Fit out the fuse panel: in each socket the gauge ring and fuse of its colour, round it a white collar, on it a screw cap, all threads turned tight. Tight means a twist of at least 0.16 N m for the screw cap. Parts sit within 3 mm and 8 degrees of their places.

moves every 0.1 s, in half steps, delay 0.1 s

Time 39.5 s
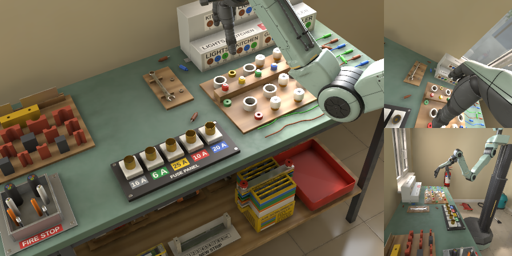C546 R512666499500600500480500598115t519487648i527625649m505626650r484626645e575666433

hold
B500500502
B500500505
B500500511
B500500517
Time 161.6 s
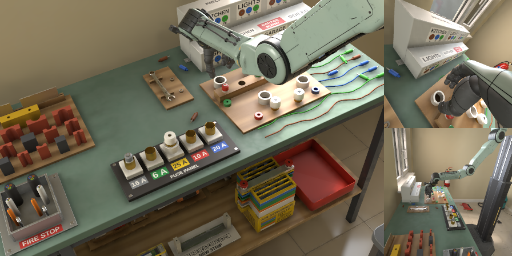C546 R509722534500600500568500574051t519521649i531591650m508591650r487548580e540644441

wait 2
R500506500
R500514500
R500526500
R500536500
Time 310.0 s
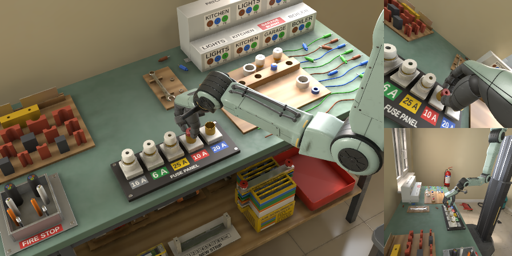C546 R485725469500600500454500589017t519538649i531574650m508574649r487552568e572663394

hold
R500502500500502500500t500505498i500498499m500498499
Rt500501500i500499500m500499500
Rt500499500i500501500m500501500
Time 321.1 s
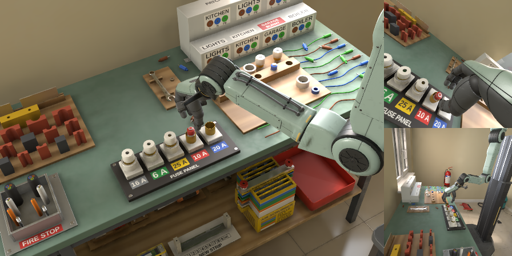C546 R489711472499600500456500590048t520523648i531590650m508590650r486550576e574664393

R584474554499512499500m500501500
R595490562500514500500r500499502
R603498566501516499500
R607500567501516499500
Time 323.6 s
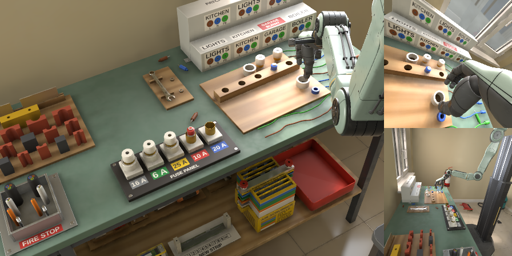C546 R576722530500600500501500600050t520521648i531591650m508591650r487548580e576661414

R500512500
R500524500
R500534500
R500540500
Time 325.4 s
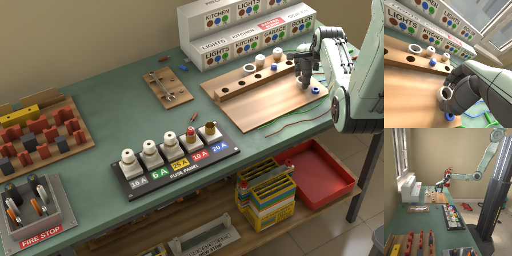C546 R576734530500600500501500600038t519525649i531583650m508583650r487548580e576661415

Rt501509498i499498499m500498498r500500496
Rt501511498i499496499m500496498
Rt501509499r500500496
R500492500i500495499m500495499r500500497
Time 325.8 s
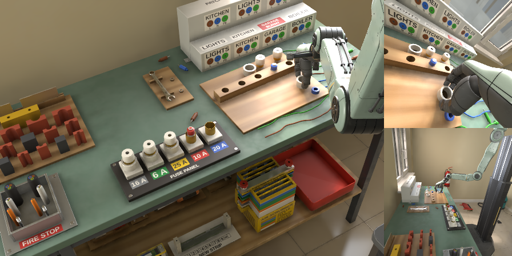C546 R576734530500600500501500600037t520527648i530583650m508584649r487548576e576661415

R500480500r500500497
R500466500r500500497
R500456500r500501497
R500462500
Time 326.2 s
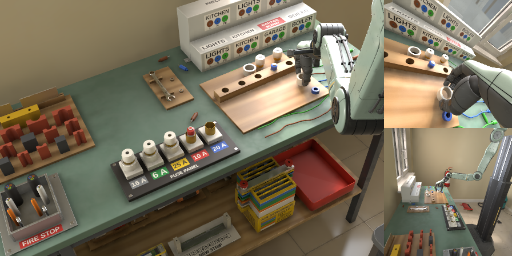C546 R576728530500600500501500600037t520527648i531583650m508583649r487548572e576661414

R500476500r500501497
R500488500
hold
Rt500509498m500496499r500502498
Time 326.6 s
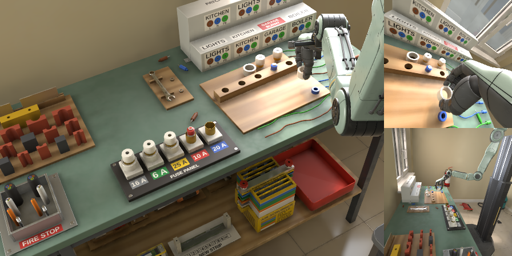C546 R576724530500600500501500600037t520527648i531583650m508583649r487549569e576661414

hold
hold
R499494499
R496482499
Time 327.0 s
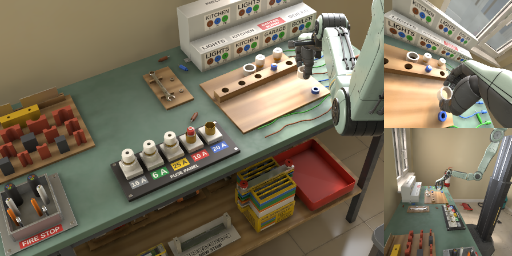C546 R576724530500600500501500600037t520527648i531583650m508583650r487551567e576661414

R486460492500498500500
R471438481500496500500
R448428468500492500500
R428430454500490500500
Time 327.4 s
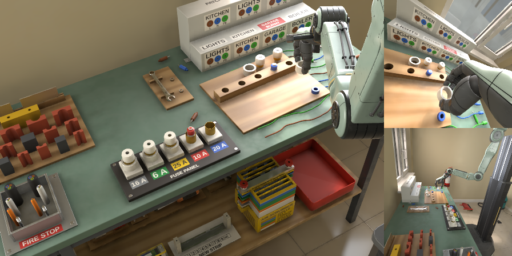C546 R572713527500600500498500600037t520527648i531583650m508583650r487551567e575662410

R407450441499486499500
R396472433497484500500
R390488430499484501500
R387496430499482501500
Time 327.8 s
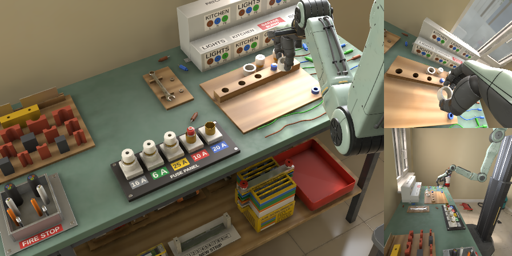C546 R551703513501600500488500599037t520527648i531583650m508583650r487551567e574663399

R387502430499482501500
R389502429499484501500
R389502429499482501500
R387502430499482501500
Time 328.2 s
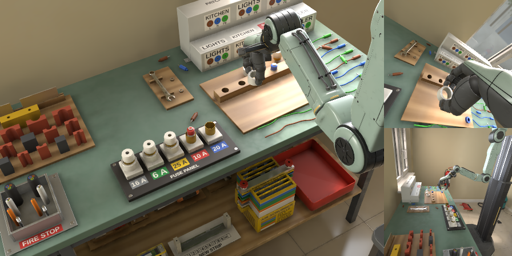C546 R527703497501600500476500597037t520527648i531583650m508583650r487551567e575664392

R386500429499484501500
R387500430497484503500t502509499
R392502432497482503500
R399504436499484501500
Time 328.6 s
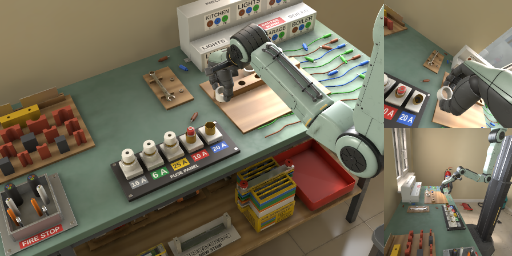C546 R503703481501600500464500593037t520527648i531583650m508583650r487551567e574664393

R413510446499486501500
R432520458499490501500
R458538475499494501500
R477550487500496503500
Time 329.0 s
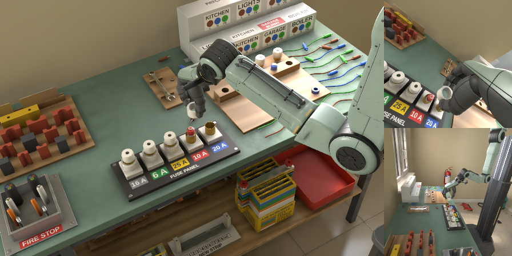C546 R486707470501600500455500589037t521527649i531583650m508583650r487551567e571663395

R491542495
R498524496
R501510499499500501500
hold
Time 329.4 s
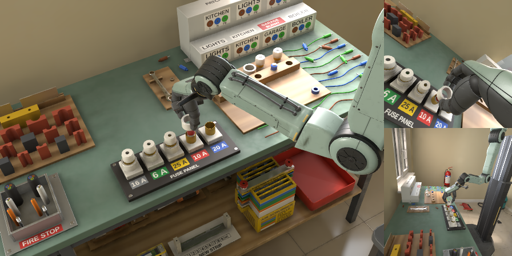C546 R484714469500600500454500589037t521527649i531583650m508583650r487551567e572663394

hold
hold
R500500500t500509498
hold
hold
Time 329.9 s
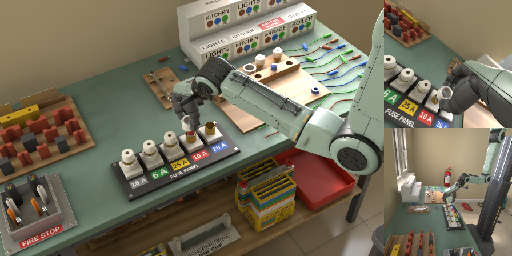C546 R484715469500600500454500589037t520527648i531583650m508583650r487551567e572663394

R500506500
R500512500
R501522501
R501530501
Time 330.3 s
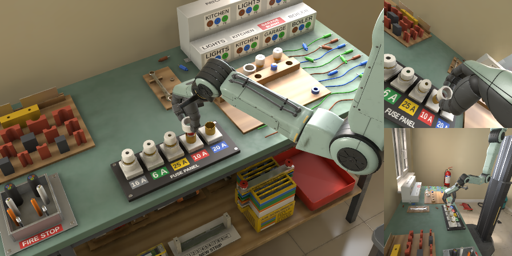C546 R484717469500600500454500589037t520527648i531583650m508583650r487551567e572663394

R500534500
R500536500
R500534500
R500532500
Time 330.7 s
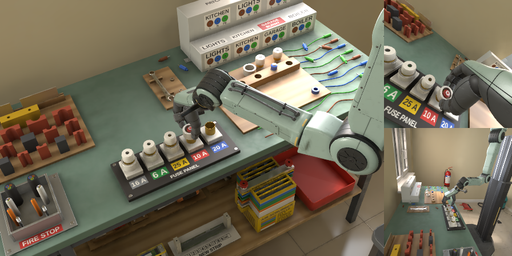C546 R484725469500600500454500589037t520527648i531583650m508583650r487551567e572663394

R500524500
R501516499
hold
hold
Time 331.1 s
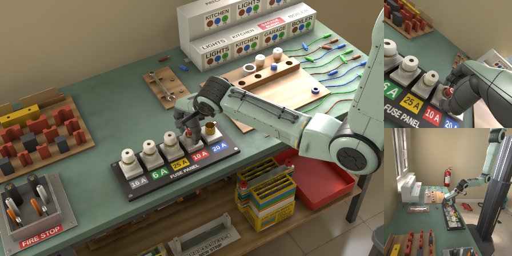C546 R484729469500600500454500589037t520527648i531583650m508583650r487551567e572663394

R500500500
hold
Rt500507499i499497500m500497499
Rt500502500i500499500m500499500
Rt500499500i500500499m500501500
Ri500501500
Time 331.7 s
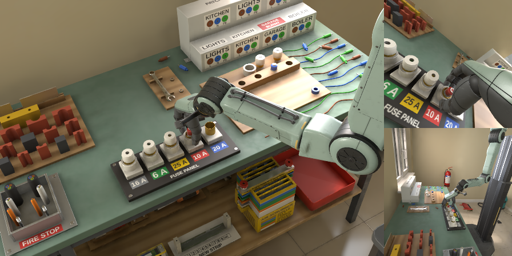C546 R484729469500600500454500589039t520526649i531584650m508584650r487551567e572663394

Rt500499500i500501500m500501500
Ri500501500m500501500
R500498500t500497500i500503500m500503500
R500492500m500503500
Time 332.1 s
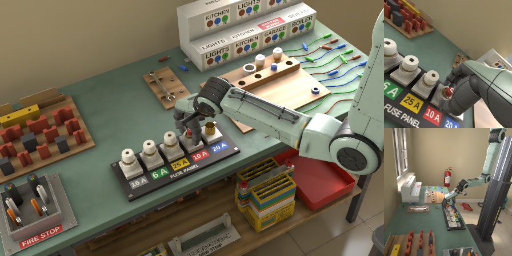C546 R484729469500600500454500589042t520524649i531586650m508586650r487551567e572663394

R500484500i500503500m500504500r500499502
R501462501i500502500r500499506
R502440504r500497508
R509426514i500501500r500498508
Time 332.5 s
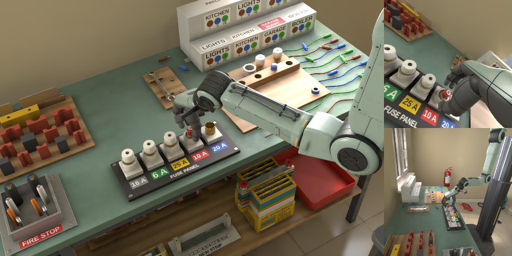C546 R485721469500600500454500589047t520522648i531589650m508590650r487550573e572663394

R519424526r500499506
R533438547t499500500
R546456568r500500502
R561478587
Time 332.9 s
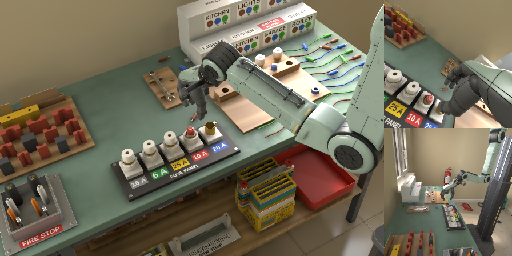C546 R491707479500600500454500589048t519522648i531589650m508590650r487548579e571663396

R568492600
R573500604
R574500605501498499500
R574500605
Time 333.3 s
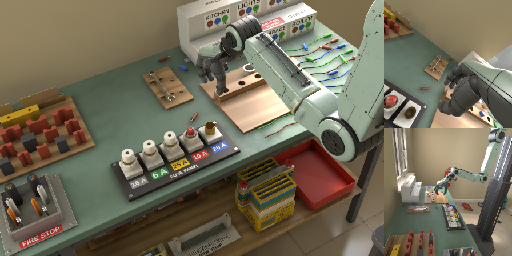C546 R507706502500600499453501588048t519522648i531589650m508590650r487548579e568663405

R574500605
R574500605
R574500605
R574498605
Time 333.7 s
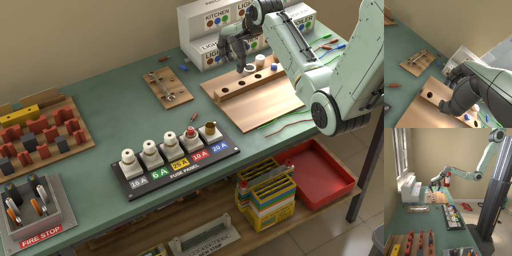C546 R523706526500600499453501588048t519522648i531589650m508590650r487548579e566659421

R574500605
R570506601
R565514594
R555530579
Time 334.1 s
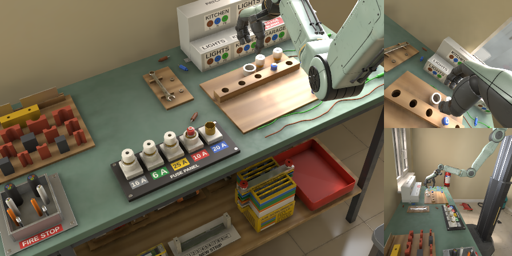C546 R538708549500600499453501588048t519522648i531589650m508590650r487548579e568652440

R542548558
R524556536
R511554518
R503538506
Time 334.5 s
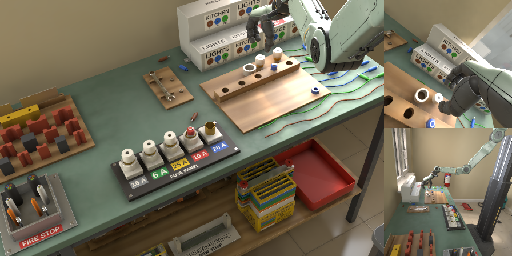C546 R545719559500600499453501588048t519522648i531589650m508590650r487548579e570645450

R499520499
R497508497
hold
hold
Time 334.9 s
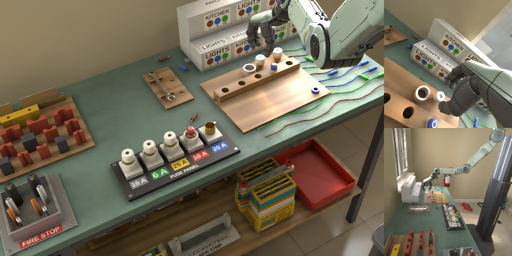C546 R545722558500600500453500588048t519522648i531589650m508590650r487548579e570645451

hold
hold
R499504501t500503500i500497500m500496500
R500510500t500502500i500499500m500499500
R500522500t501506499i499498500m500497499r500500498
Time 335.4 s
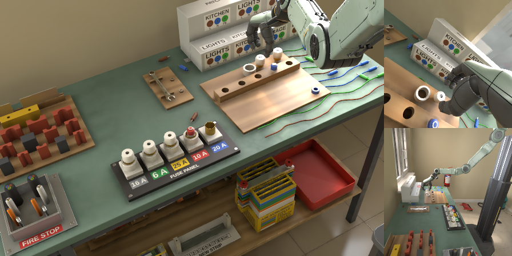C546 R545723558500600500453500588044t519524648i531588650m508587650r487548579e570645451

R500530500t500502500i500498500m500498500r500500501
R499532501i500499500m500499500r500500501
R500532500t500504500i500498500m500498500r500500499
R500524500t500499500i500501500m499500500r499500500
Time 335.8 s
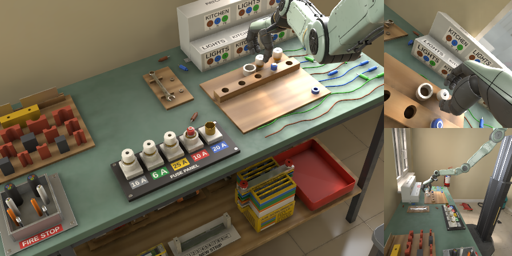C546 R545730559500600500453501588040t520527648i531586650m508586650r487548579e570643454

R500514500t500503500i500498500m500498500r500500499
Rt500499500i500499500m500500501r500500501
Ri500499500
Rm500501500
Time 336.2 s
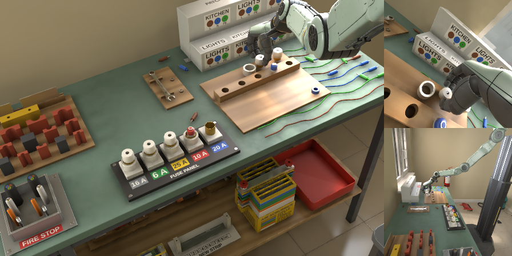C546 R545732559500600500453500588038t520527648i531585650m508585650r486548580e570642455

hold
Rt500501500i500499500m500497499
Rt500504501i500496501m500495500
Ri500496500m500495500
Rt500504500i500495500m500495500
Rt500506500i500494500m500495500
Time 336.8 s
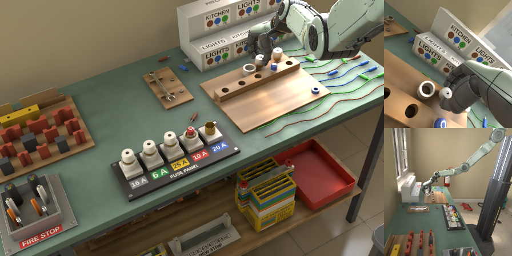C546 R545732559500600500453500588031t520531649i531581650m508581650r486548580e570642455

Rm500495500
Rt500501500i500499500m500499500
Rt500507498i499498499m500498499r500500499
Rt501513496i499495498m500495497r500500496
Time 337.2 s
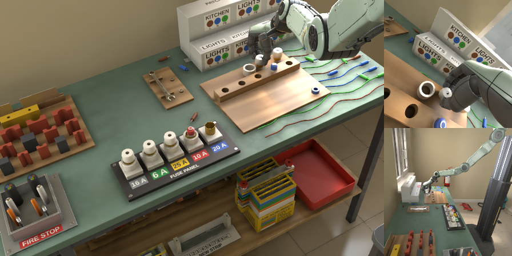C546 R545732559500600500453500588027t520532649i531578650m508578650r486548579e570642455

Rt501517495i499493498m500493497
Rt501515496i499492498r500500496
R500492500t501515496i499491498m499492497r500500497
R500480500r500500497
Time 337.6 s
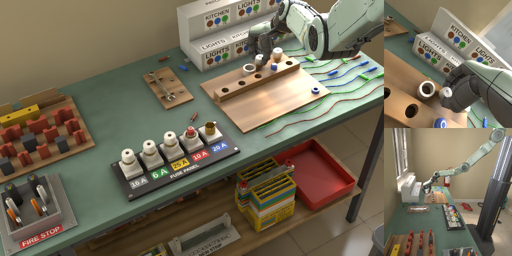C546 R545731559500600500453500589025t520534648i531578650m508578650r486548574e570642454

R500466500r500501497
R500456500
R500462500r500501497
R499476499
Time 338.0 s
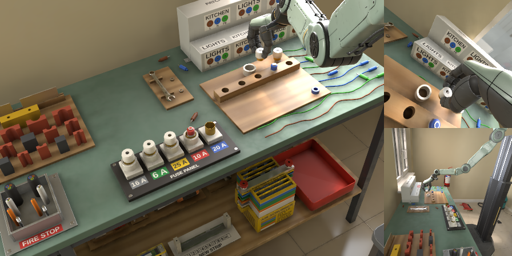C546 R545723558500600500453500589024t520534648i531578650m507577649r486549571e570645451

R500488500r500501497
hold
hold
Rr500501499
R500498500
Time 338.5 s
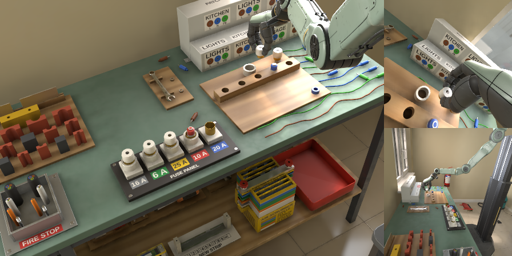C546 R545722558500600500453500588024t520534648i531578650m507577649r486551568e570645450

R499492499500498500500
R497482497500496500500
R493460490500486500500
R485440478500474500500
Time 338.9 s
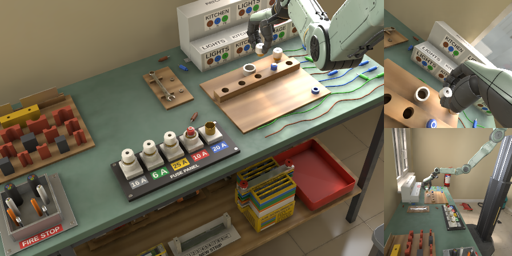C546 R544717557500600500449500586024t520534648i531578650m507577649r486551567e570646449

R473430461499464501500
R463430446499456501500
R451448432499452501500
R444472423497450500500
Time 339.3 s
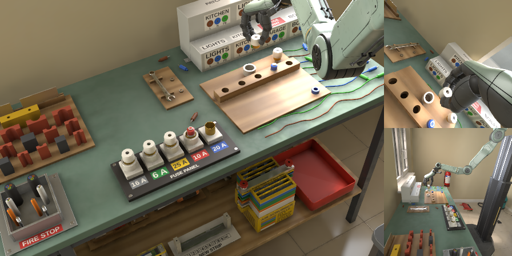C546 R536703546500600501425500566024t520534648i531578650m507577649r486551567e570649444

R441488417497448500500
R439496416499448501500
R440502414499450501500
R440502414497450500500
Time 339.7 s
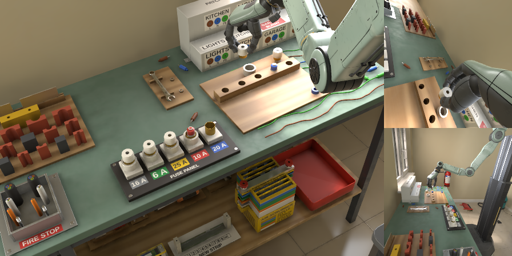C546 R524702528500600501406500533024t520534648i531578650m507577649r486551567e568653437

R440500414497448500500
R439500416497448500500
R439502416497448500500t500515496m501493498
R439502416496448502500
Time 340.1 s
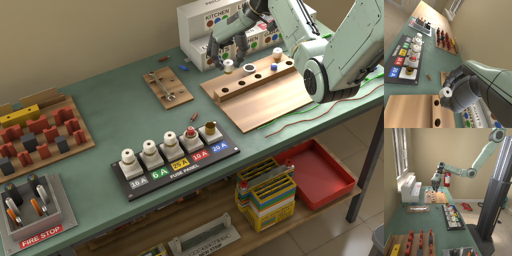C546 R511702509501600501400501495024t520534648i531578650m508578649r486551567e564654433

R441500417496448502500
R442500416499448501500
R440500414499450501500
R439500416497450500500
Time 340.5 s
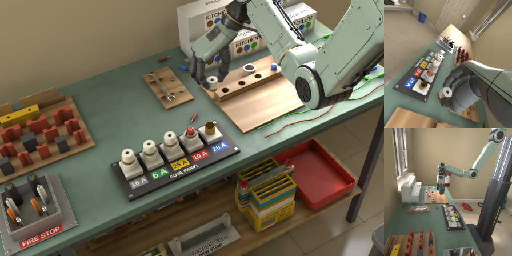C546 R499702490500600501410500457025t519534648i531578650m509578650r486551567e559655430

R442500418497450500500
R445502424497450500500
R455510436499450501500
R466520452499450501500
